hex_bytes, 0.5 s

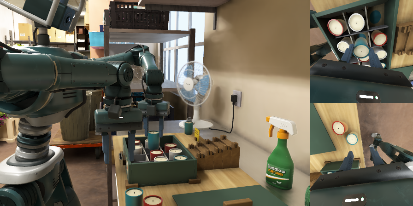R -89 243 631, 0 100 0, -96 0 -28, 50. L -2 275 958, 0 100 0, 97 0 -25, 45. Base. Camera 407, 0 16 99, 100 -1 0

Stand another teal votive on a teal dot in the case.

8008008008008008008BF8027FBA07800800800A5E800800800
